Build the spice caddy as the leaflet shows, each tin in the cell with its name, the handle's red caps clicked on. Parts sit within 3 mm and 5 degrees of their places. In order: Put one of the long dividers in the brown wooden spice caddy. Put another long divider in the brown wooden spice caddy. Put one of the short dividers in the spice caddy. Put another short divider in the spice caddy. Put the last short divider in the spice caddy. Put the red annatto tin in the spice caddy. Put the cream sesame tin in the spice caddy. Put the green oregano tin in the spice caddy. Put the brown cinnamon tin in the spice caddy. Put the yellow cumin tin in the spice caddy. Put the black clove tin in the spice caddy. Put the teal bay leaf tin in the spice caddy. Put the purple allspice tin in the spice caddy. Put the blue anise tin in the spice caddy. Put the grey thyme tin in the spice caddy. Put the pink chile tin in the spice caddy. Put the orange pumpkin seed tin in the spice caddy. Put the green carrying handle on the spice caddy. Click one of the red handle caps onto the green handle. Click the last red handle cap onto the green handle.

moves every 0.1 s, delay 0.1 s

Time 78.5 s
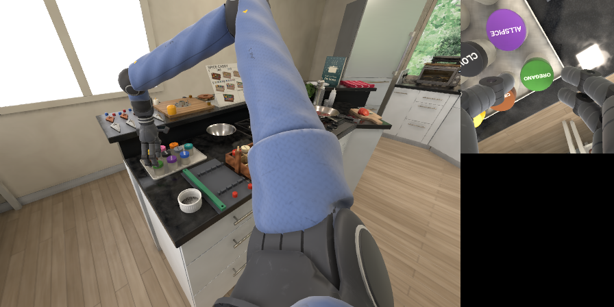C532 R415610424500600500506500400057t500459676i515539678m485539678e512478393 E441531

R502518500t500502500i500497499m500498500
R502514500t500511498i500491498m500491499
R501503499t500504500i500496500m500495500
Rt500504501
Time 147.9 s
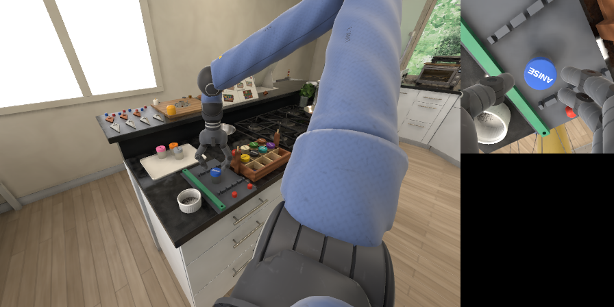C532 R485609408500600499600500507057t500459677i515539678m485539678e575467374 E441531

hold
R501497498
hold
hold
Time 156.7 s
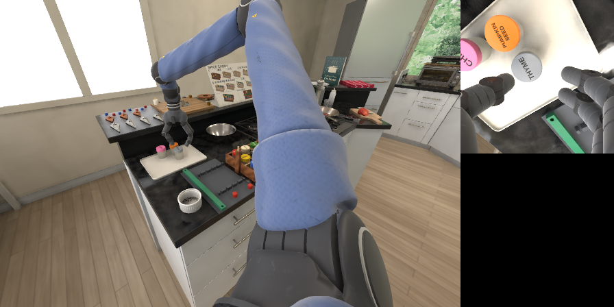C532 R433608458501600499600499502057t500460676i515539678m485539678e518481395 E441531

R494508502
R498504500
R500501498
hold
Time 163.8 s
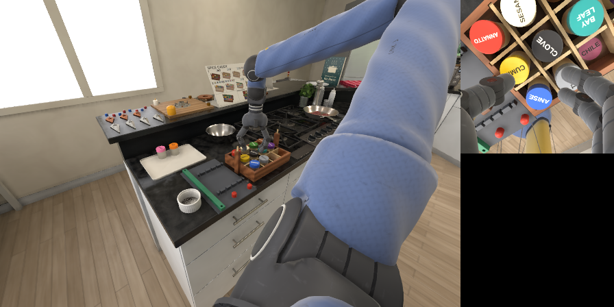C531 R526601436501600499600499498057t500460676i515539678m485539678e602475363 E441531

R445499510500505501500
R450500508500505501500e474520532
R455500507501504501500e475521530
R456501508501504501500
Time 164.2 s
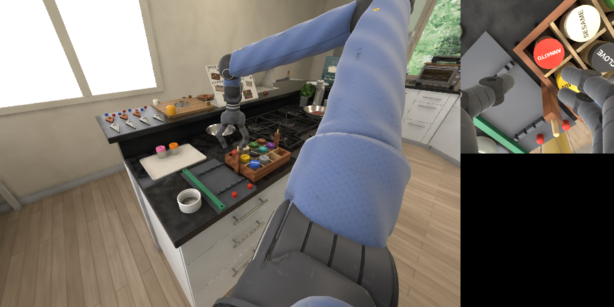C532 R500602441502600499599498490057t500459676i515539678m485539678e585482381 E441531

R456500508500505501500
R456500508500505501500
R457500507501504501500
R457500507501504501500
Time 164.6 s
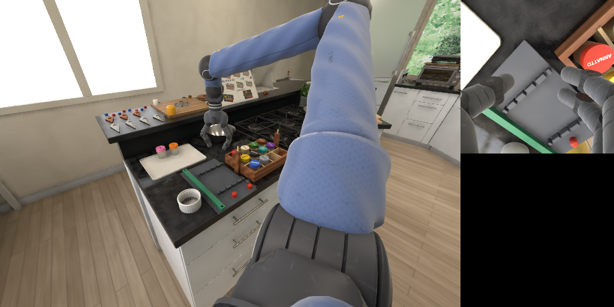C532 R481603445502600499599498483057t500459676i515539678m485539678e568482388 E441531

R457499508501505501500e463507516
R456500508501505501500e462508515
R455501509500505501500
R450500509500505501500
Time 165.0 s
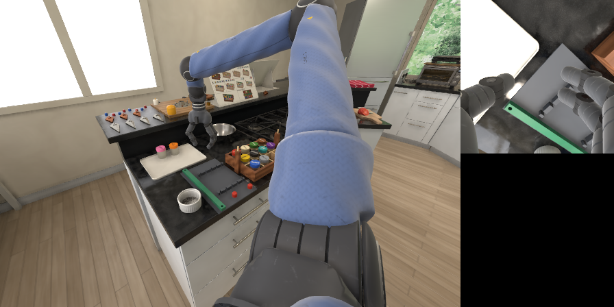C532 R464603449501600499597498476057t500459676i515539678m485539678e555483393 E441531

R446499510501506501500
R443500510501506501500
R442500511501505501500
R441501512501505502500
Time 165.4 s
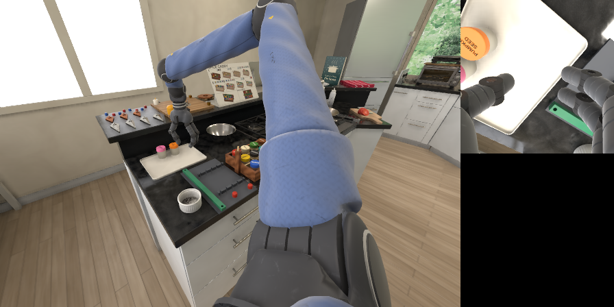C532 R437604455502600499594498467057t500459676i515539678m485539678e524482396 E441531

R443502511501505502500
R450503510501503501500e447515502
R457503508501502501500e454517502
R467505506501502501500
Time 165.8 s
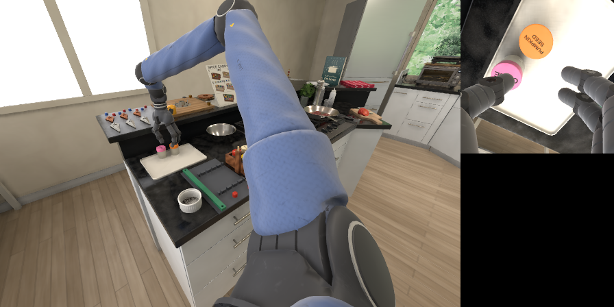C532 R417607459501600499593499462057t500459676i515539678m485539678e506485396 E441531

R477507504
R487506502
R495505500
R499501499
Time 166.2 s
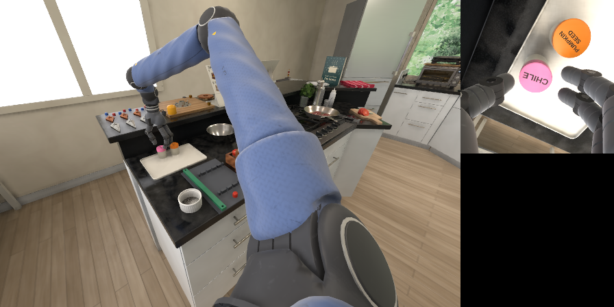C532 R407611462501600499592499461057t500459676i515539678m485539678e494489396 E441531

hold
hold
hold
R499508498500501500500t500507501i500492500m500492500
R499517498t500502500i500498500m500498500
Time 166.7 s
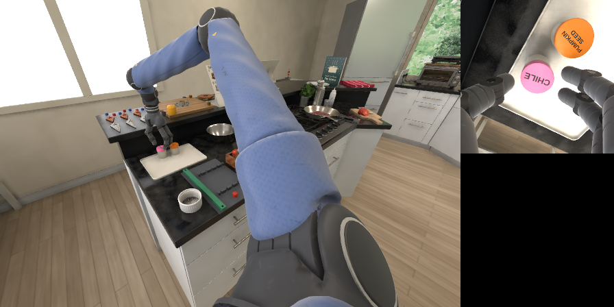C532 R407611462500600500592500461057t500459676i515539678m485539678e494489396 E441531

R499514499t500510498i500491498m500491498
R500503499t500505500i500495500m500495500
hold
Rt500497501i500497501m500502501
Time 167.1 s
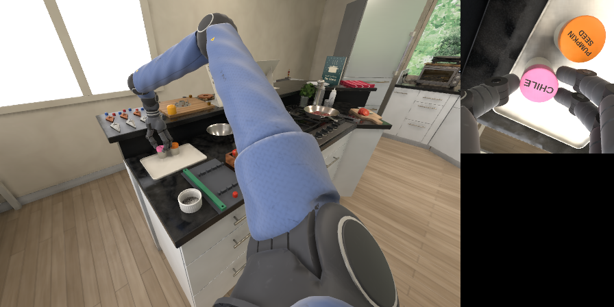C532 R407616462500600499592499460042t500467676i515531678m485532678e493492397 E441531

Rt500509497i500494498m500494498
Rt500519494i500487496m500486496
Rt500524492i500484495m500482495
R500496498t500521493
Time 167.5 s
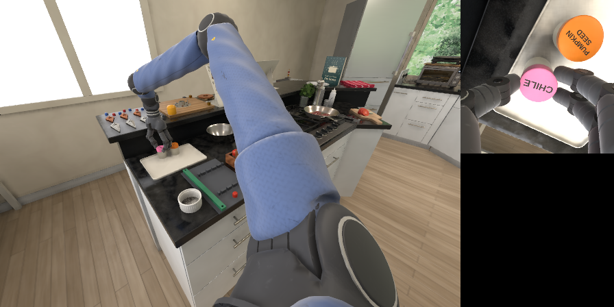C532 R407616462500600500592500460038t500469676i515529677m485531677e493492397 E441531

R500490498i500483495
R501481498t500519494i500484496
R503472498t500518495i500485496m500484496
R506465498t500517495i500486496m500485496
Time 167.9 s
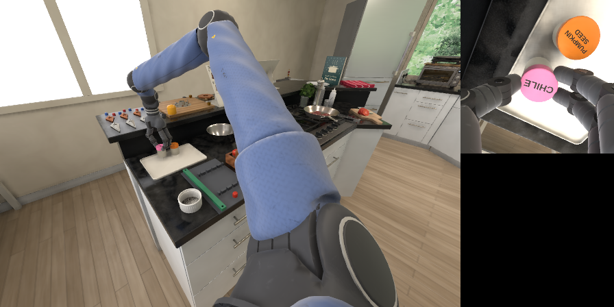C532 R407612461500600500592500460037t500470676i515529677m485530677e493490396 E441531

R514458497i500487496m500486496e511485494
R525455495500499500500t500516495i500488497m500487497
R539461494t500515496
R550471493500499500500i500489497m500488497
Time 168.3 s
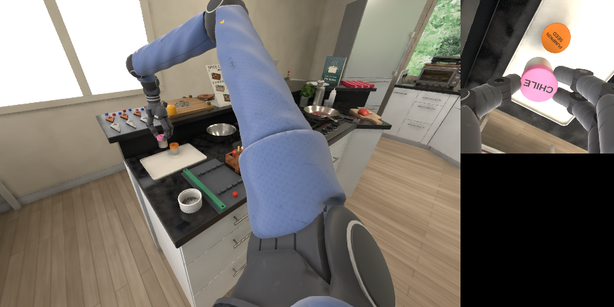C532 R415594460499600500592501461038t500469676i515529678m485530678e506479392 E441531

R558484492500499499500t500514496
R561494492500498499500e553499503
R561499491t500513496i500490497m500489497
R561501491499498499500
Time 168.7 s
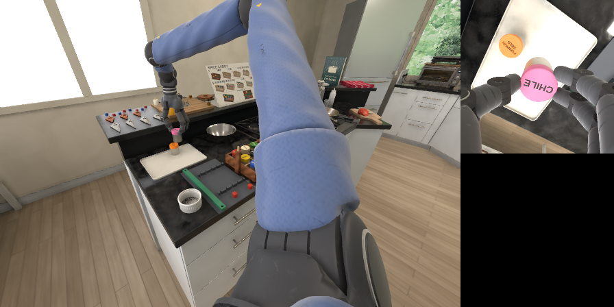C532 R440589458499600501593501463038t500469676i515529678m485530678e532476392 E441531

R561501491
R560501490500498499500
R559500491500498499500e551511497
R557500492500498499500
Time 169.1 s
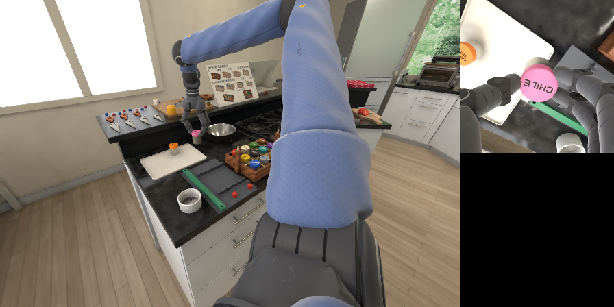C532 R462590454499600500594501466038t500469676i515529678m485530678e551477390 E441531

R554501492499498499500e540505490
R551501492500498499500e527486480
R552500492500498498500e518471472
R556499491500498498500e523478473
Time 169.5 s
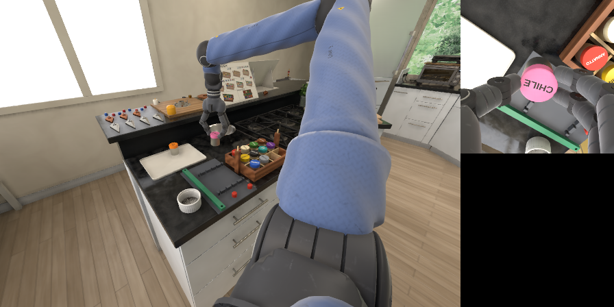C532 R488591451499600500595501469038t500469676i515529678m485530678e573473380 E441531

R559500491500498499500e534494478
R561501492e537501480
R562501492500498499500
R560501491500498499500
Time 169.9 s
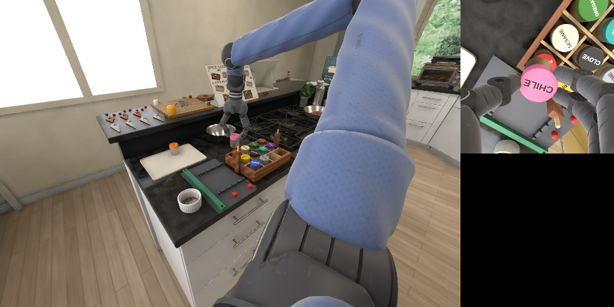C532 R514592448499600500596500471038t500469676i515529678m485530678e590471369 E441531

R559500491500499499500
R557501491500499499500
R553503492500498499500
R547504494
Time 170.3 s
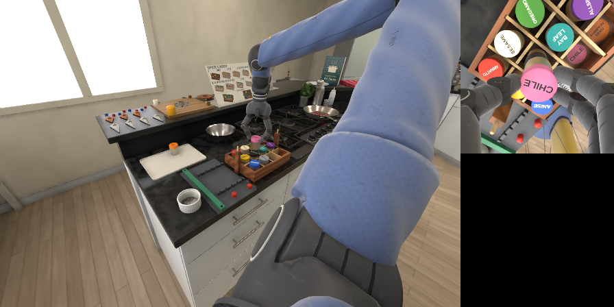C531 R539593444499600500597501474038t500469676i515529678m485530678e603470357 E441531

R537506495
R527507495
R518507496
R509505497
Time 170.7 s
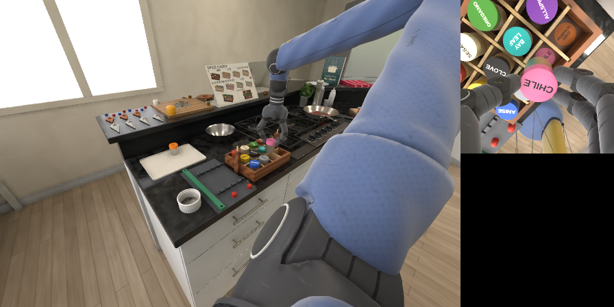C531 R553596443500600500597500475038t500469676i515529678m485530678e607470352 E441531

R503503498
hold
R500499499
hold
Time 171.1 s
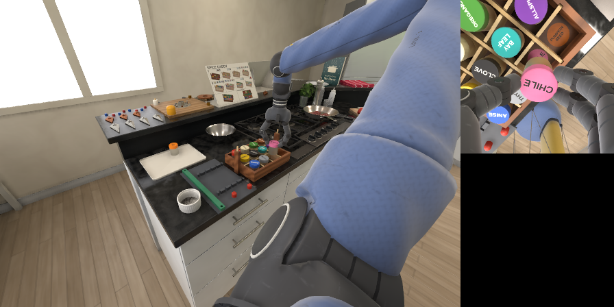C532 R555599442500600500597500475038t500469676i515529678m485530678e608470352 E441531

hold
R499505500499500499500
R499513501
R499522501499500500500
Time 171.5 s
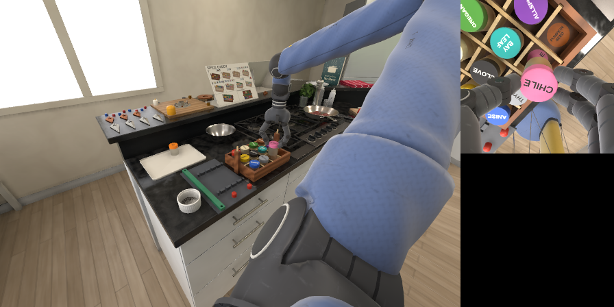C531 R555602443501600498597498475038t500469676i515529678m485530678e607471355 E441531

R500526500
R501525499
R501519498
R500512498
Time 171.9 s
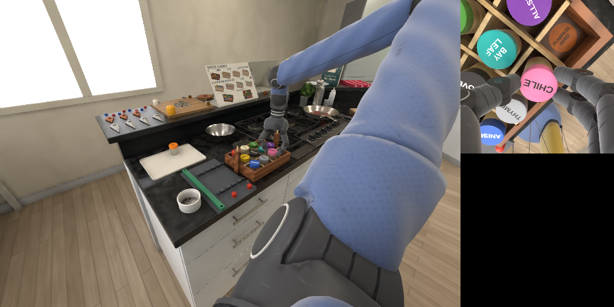C532 R555613443501600498597499475038t500469676i515529678m485530678e607477359 E441531

R500506498
hold
hold
Rt500507499i500495499m500494499
Rt500501500i500499500m500499500
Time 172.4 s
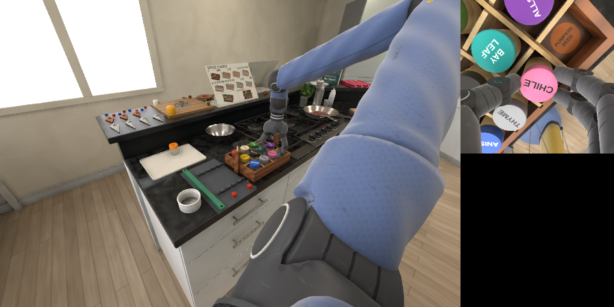C531 R555614443501600498597499475041t500468676i515530678m485532678e608478360 E441531

R500499498t500498500i500501500m500501500
R500498498t500497500i500503500m500503500
R500491498t500497500i500504500m500504500
R499483499t500493500i500508500m500507500
R491478500
R479478502
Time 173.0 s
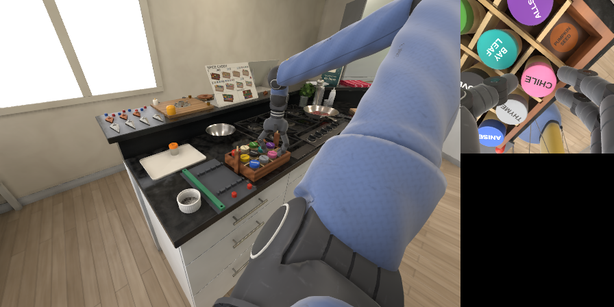C532 R553609443501600498597499475054t500461676i515537678m485538678e606475358 E441531

R464484506t500498500i500502500
R452490508
R444495510
R442497511
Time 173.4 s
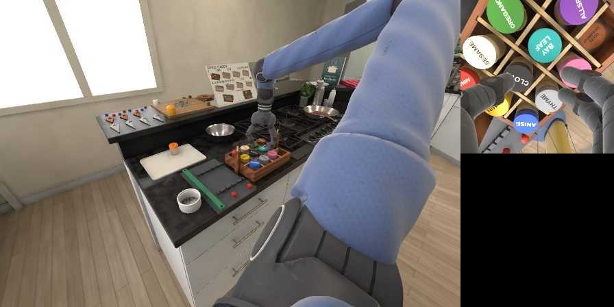C532 R534604447501600498597498475057t500460676i515539678m485539678e598476367 E441531

R442499510
R443499509e471517532
R446499508e474522531
R451499508501499501500e473519528
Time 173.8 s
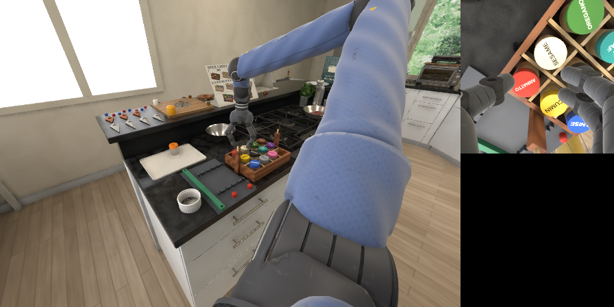C532 R512604451502600498597498475057t500460676i515539678m485539678e587480377 E441531

R453499508e468510523
R453499507e468511522
R453499507e473524526
R455499508e472521523
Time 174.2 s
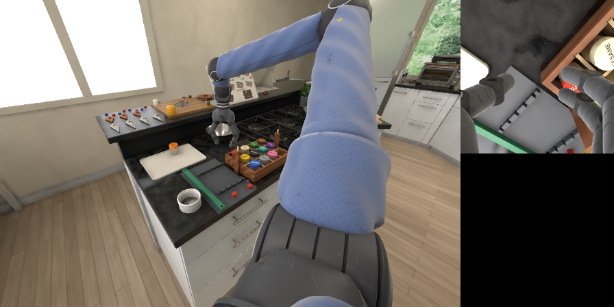C532 R489605456502600499597498476057t500460676i515539678m485539678e571487391 E441531

R457500508
R456499507
R452498507501500501500
R449498508
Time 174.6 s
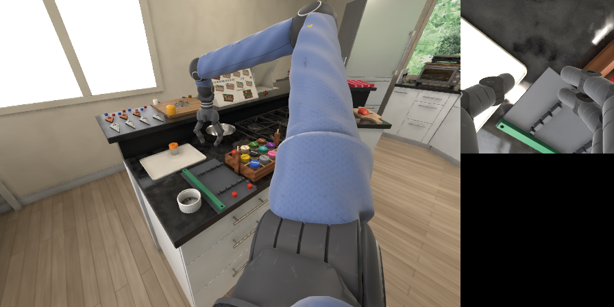C532 R469605460501600499597498476057t500460676i515539678m485539678e552486395 E441531

R446498509
R443499510
R443499510
R444500509e444510505
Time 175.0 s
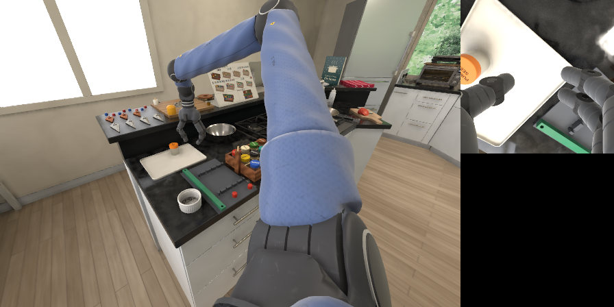C532 R445606465501600499597498475057t500460676i515539678m485539678e526484397 E441531

R450501508
R458503507
R468504506
R476506504
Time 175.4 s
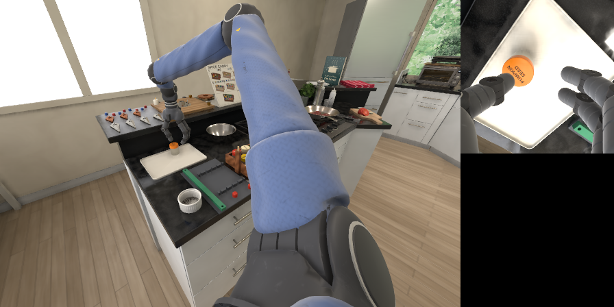C532 R426608469501600499597499475057t500460676i515539678m485539678e507488398 E441531

R486506501501499501500
R494504500
R499501499501500501500
hold
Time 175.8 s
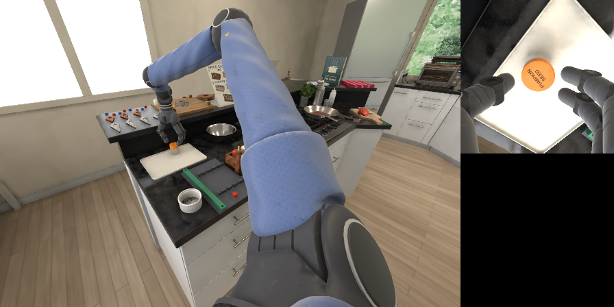C532 R422611470501600499597499476057t500460676i515539678m485539678e503490398 E441531

hold
hold
R500509499t500502500i500498500m500498500
R501517500t500510500i500490500m500489500
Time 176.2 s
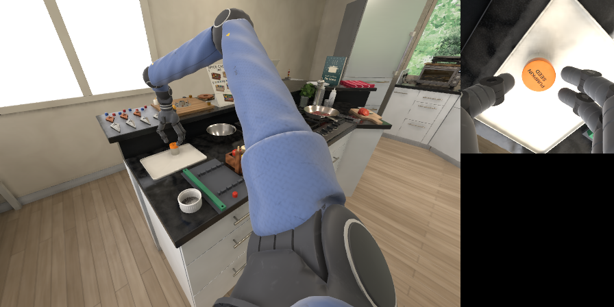C532 R422612470500600500597500476056t500460676i515539678m485539678e503491399 E441531

R501513500t500506499i500495499m500495499
Rt500502500i500498500m500498500
Rt500501500i500499500m500499500
Rt500512497i500491498m500491498
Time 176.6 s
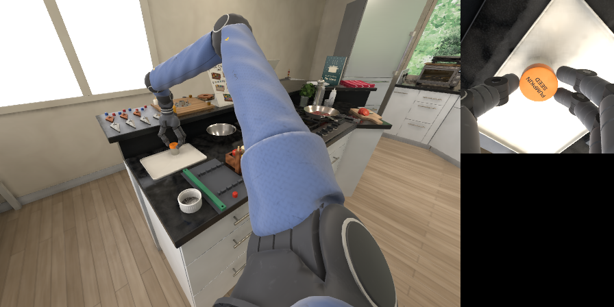C532 R422616470500600500597500476045t500466676i515533678m485533678e503492399 E441531

Rt500502500i500498500m500498500
Rt500502500i500498500m500498500
Rt500512497i500491498m500491498
R501498498t500522492i500483495m500483495
R501491498t500524491i500481494m500482494
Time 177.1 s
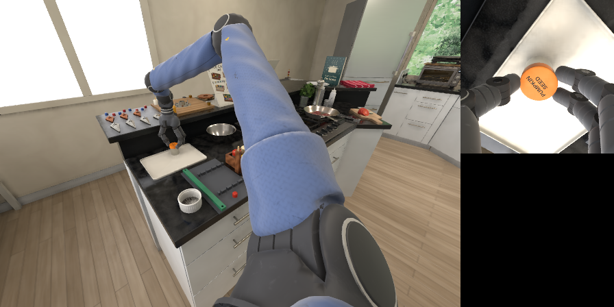C532 R422616470500600500597500476040t500469676i515531678m485531678e503492399 E441531

R503482498t500523492i500481495m500482495
R510475497t500521493i500482495
R521473496t500520494i500483496m500483496
R536475495t500519494i500484496m500484496e532493501
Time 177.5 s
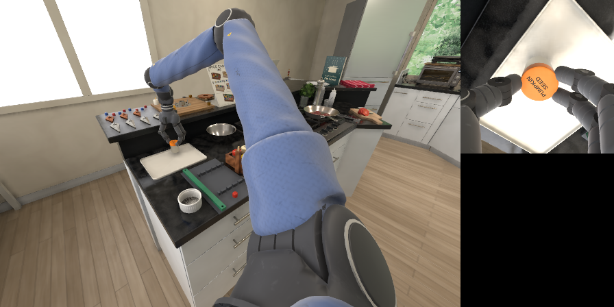C532 R424610470500600500597500476037t500470675i515530677m485530677e506489398 E441531

R547480494e543495502
R555485494t500518494i500486496m500486496
R559488493t500517495
R560491491i500487497m500487497
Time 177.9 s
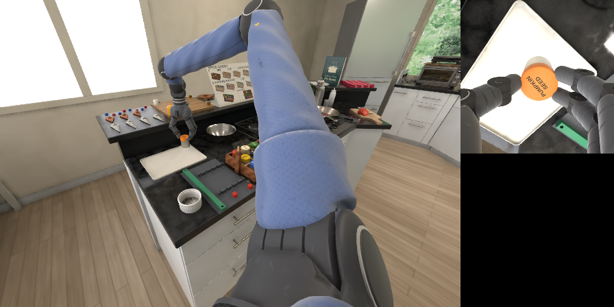C532 R445602467499600500597501476038t500470676i515530678m485530678e532483396 E441531

R561492491t500516496
R560492492i500488497m500488497
R557493493500501499500t500514496e548508495
R554493493i500489497m500489497e545510494
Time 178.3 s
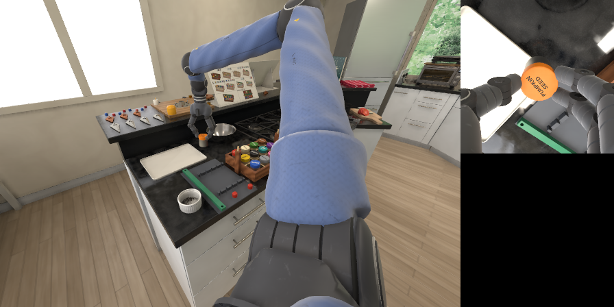C532 R468599465499600500597501476038t500470676i515530678m485530678e551483394 E441531

R553494493t500513496e536501489
R553493493t500512496i500490497m500490497e524481480
R555491493e517467472
R558490492i500490498e523476474
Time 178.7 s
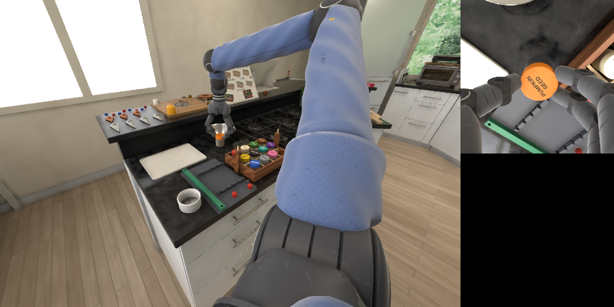C532 R494597461499600500597501476038t500469676i515530678m485530678e572478383 E441531

R560492492t500513496
R560494493t500514496i500489497
R560494493
R560492492
